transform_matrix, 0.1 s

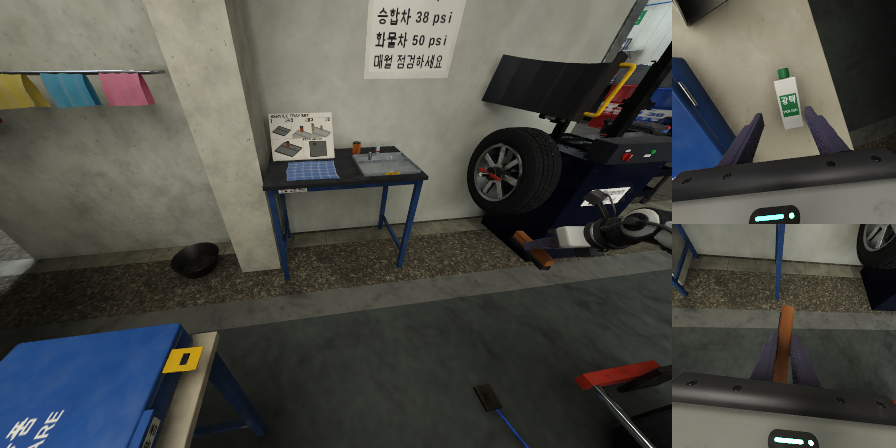R 572 -661 111, 64 -8 -77, -13 -99 0, 21. L 231 774 111, 0 -1 -100, 26 97 -1, 70. Base. Camera 157 -11 558, 80 -11 -59, -13 -99 0
right matrix: 0.759 -0.126 0.638 0.572 -0.094 -0.992 -0.084 -0.661 0.644 0.004 -0.765 0.111; gripper: 0.021
left matrix: -0.966 0.259 0.001 0.231 0.259 0.966 -0.014 0.774 -0.005 -0.013 -1.000 0.111; gripper: 0.070
base: 0.000 0.000 0.000

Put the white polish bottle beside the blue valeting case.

right matrix: 0.759 -0.126 0.639 0.572 -0.094 -0.992 -0.084 -0.661 0.644 0.004 -0.765 0.111; gripper: 0.000
left matrix: -0.978 0.208 0.004 0.230 0.208 0.978 0.004 0.786 -0.003 0.004 -1.000 0.092
